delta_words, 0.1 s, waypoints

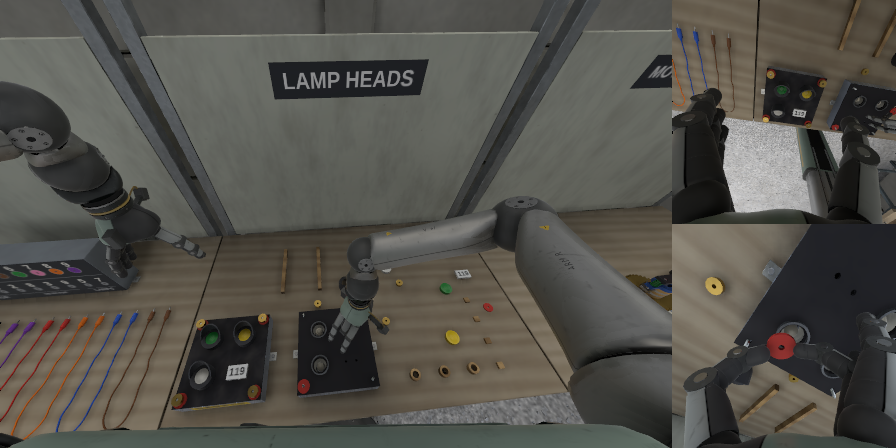R 60 695 252, 0 100 -1, -68 -1 -74, 23, tips 0 -23 129, 23 82 143, 0 17 131, -23 83 142. L -383 411 286, 0 100 -1, 98 0 18, 126, tips 0 76 145, 23 -74 147, 0 -74 147, -23 -74 147. Base. Camera 801, 0 73 69, 100 0 0

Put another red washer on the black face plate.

R left 50 up 6 away 14 tipleft 1 close 14t500504499i500500500m500494498r500500500 L right 1 tipaway 0 B500500500
